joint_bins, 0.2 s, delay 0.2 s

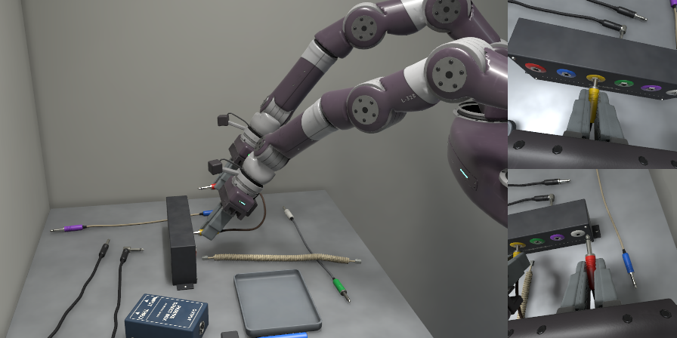R joints 6 43 50 51 83 13 79, 638 -196 113, 57 18 -80, 29 -96 0, 13. L joints -32 72 36 21 127 -35 89, 639 -48 66, 60 18 -78, 29 -96 1, 13. Torso joints 845. Base. Camera 403 1056 653, 12 -92 -37, -99 -13 0

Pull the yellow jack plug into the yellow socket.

128 129 127 128 127 128 129 0 129 131 124 128 130 128 125 0 128 128 128 128
